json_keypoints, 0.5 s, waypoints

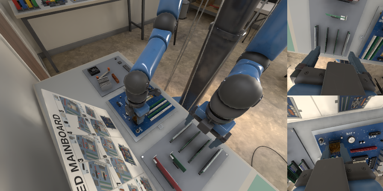R 513 44 44, 0 0 -100, 0 -100 0, 33. L 399 262 126, 0 0 -100, 0 -100 0, 94. Base. Camera 675 271 556, -40 -47 -78, -78 62 3
{"right": {"points": [512.9, 44.0, 163.7, 512.9, 70.3, 43.7, 513.1, 17.7, 43.7]}, "left": {"points": [399.1, 261.7, 246.2, 399.0, 204.7, 126.1, 399.0, 318.7, 126.2]}, "base": [0.0, 0.0, 0.000]}

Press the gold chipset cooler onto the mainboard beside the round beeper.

{"right": {"points": [512.8, 43.8, 147.3, 512.8, 53.9, 27.3, 512.9, 33.9, 27.3]}, "base": [-0.1, 0.0, 0.000]}
